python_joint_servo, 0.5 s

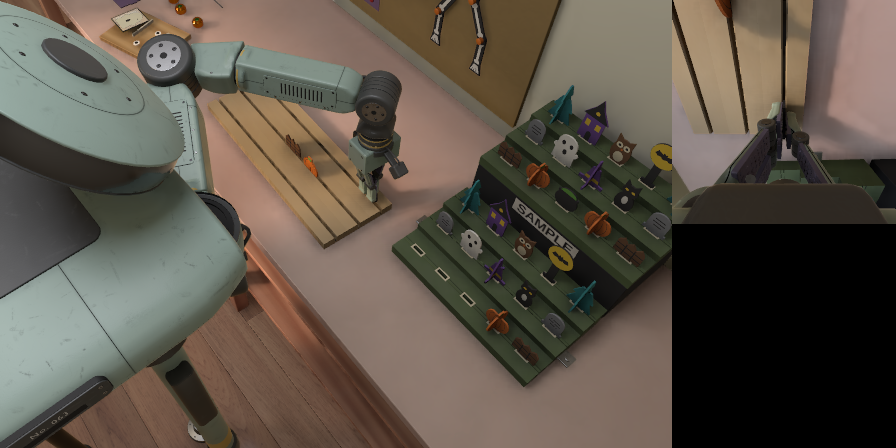R joints -69 104 83 124 74 88 39, 612 30 852, 0 0 -100, 100 -9 0, 2. Torso joints 589. Base. Camera 73 -475 1800, 37 42 -83, 75 -66 1
arm.servo_j([-1.199, 1.819, 1.441, 2.171, 1.291, 1.535, 0.683])
arm.gripper.move(0.002)
torso.move(0.589)
base.move(0.000, 0.000, 0.000)

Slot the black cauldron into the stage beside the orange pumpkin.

arm.servo_j([-1.132, 1.895, 1.335, 2.133, 1.170, 1.588, 0.623])
arm.gripper.move(0.001)
